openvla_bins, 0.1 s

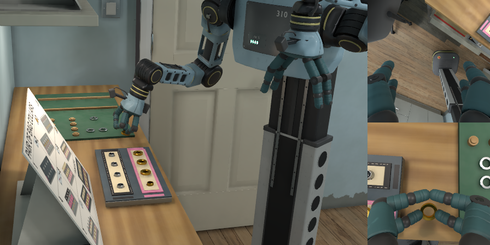R -209 33 1606, -45 87 18, -31 -34 89, 0, tips 19 -5 109, 19 8 109, -19 17 109, -19 -17 109. L 236 -63 1047, -5 94 34, -71 -27 64, 112, tips 19 66 131, 19 -66 131, -19 -66 131, -19 66 131. Base. Camera 1494, 5 -94 -34

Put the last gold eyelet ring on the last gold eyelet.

135 135 108 129 114 123 1 128 128 128 128 128 128 128 128 128 128 128 128 128 128 128 128 128 128 255 128 128 128 128 128 128 128 128 128 128 128 128 128 128 128
